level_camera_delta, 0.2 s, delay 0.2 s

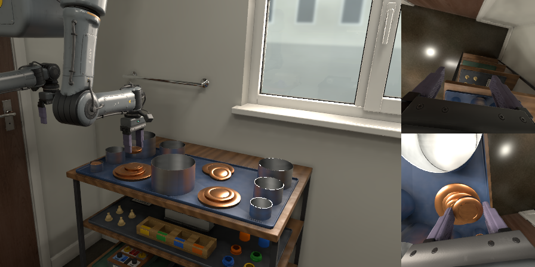R -246 435 1208, 1 100 -1, -46 -1 -89, 60. L -642 387 1418, 0 100 0, 45 0 89, 94. Base. Camera 576, 1 29 96, 100 -3 0

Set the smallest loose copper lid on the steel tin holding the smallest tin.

R408500539500500501494 L500500500 B500500500
